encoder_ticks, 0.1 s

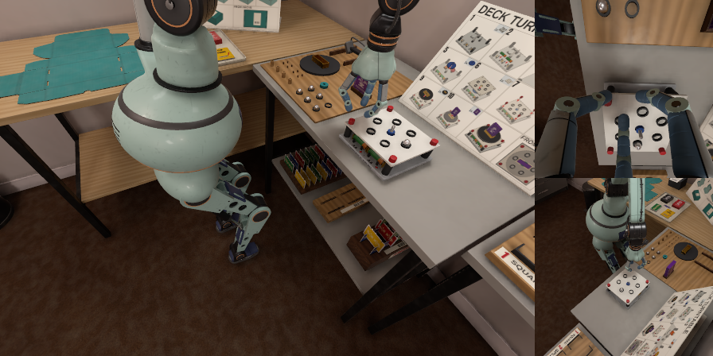R joints 36 21 121 9 30 -14, 315 -242 891, 1 -1 -100, 87 -48 1, 39, tips 0 -28 146, 24 14 146, -24 14 147. Torso joints 263. Base. Camera -160 -632 1278, 30 56 -77, 89 -45 2
2453,2285,3430,2153,2392,1886,39,0,-28,146,24,14,146,-24,14,147,263,0,0,2048

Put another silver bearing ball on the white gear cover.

2397,2264,3508,2162,2335,1929,39,0,-28,146,24,15,147,-24,14,147,263,0,0,2048
